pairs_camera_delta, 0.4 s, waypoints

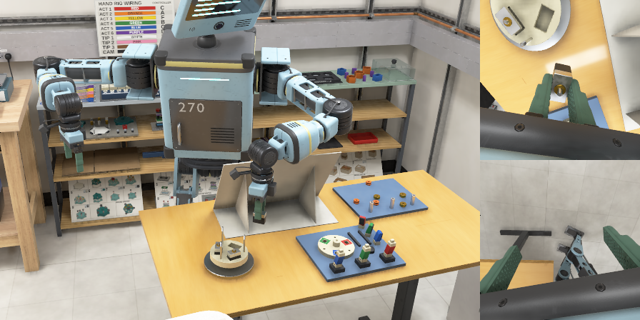R -567 5 1851, -4 89 45, -55 -39 74, 110. L 62 167 1698, -3 89 45, 32 -42 85, 21. Base. Camera 1074, 2 -89 -45

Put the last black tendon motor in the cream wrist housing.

R: position x=+0 y=+0 z=+0 | L: position x=-74 y=+53 z=+5 rotation rx=-0.7 ry=+10.9 rz=+5.5 grip=-9
